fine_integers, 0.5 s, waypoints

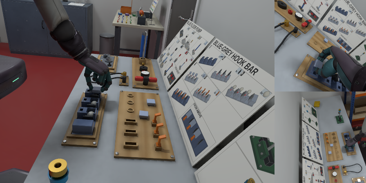R 370 244 53, 1 0 -100, 97 25 1, 27, tips 14 23 124, 23 65 125, 6 65 125, -10 43 56, -22 42 51. Camera 626 -427 424, -14 87 -47, 97 21 10
36952,24435,5275,19185,24813,68,2660,1388,2323,12401,2314,6493,12495,602,6471,12509,-990,4303,5589,-2197,4157,5055

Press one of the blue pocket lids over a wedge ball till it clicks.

36846,24357,4650,19182,24826,76,1153,1662,4636,11745,2206,5568,12244,579,5386,12106,-1000,4319,5581,-2151,4158,5091
